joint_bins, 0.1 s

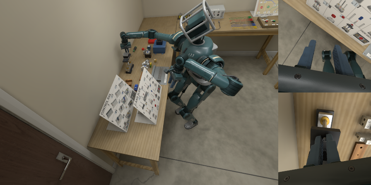R joints 87 62 -71 58 -98 102 99, 505 -536 1013, 2 3 -100, -97 24 -1, 9. L joints 137 59 -103 121 -69 90 51, 381 217 1160, 30 -6 -95, -19 -98 0, 35. Torso joints 383. Base. Camera 717 807 1912, -11 -64 -76, -92 35 -16

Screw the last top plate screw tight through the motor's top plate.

127 128 130 128 127 128 168 0 128 128 128 128 128 128 128 81 128 128 128 128
